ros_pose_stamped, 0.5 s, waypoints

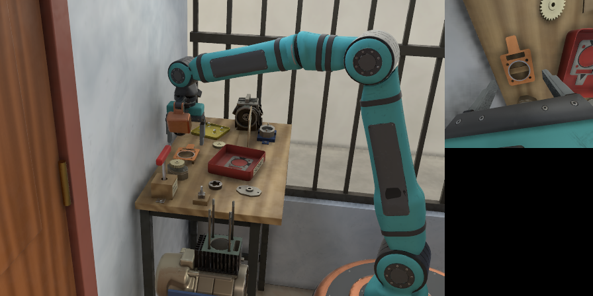R 702 -306 66, 0 0 -100, -99 16 0, 94. Base. Camera 590 1138 712, 0 -91 -42, -100 -1 3
pose: {position: {x: 0.7016, y: -0.3059, z: 0.0660}, orientation: {x: 0.650, y: -0.760, z: 0.000, w: 0.000}}
gripper: {position: 0.0938}
base: {forward: 0.0000, left: 0.0000, turn_left: 0.000}

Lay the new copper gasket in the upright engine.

pose: {position: {x: 0.7009, y: -0.3062, z: 0.0206}, orientation: {x: 0.650, y: -0.760, z: -0.001, w: 0.000}}
gripper: {position: 0.0858}
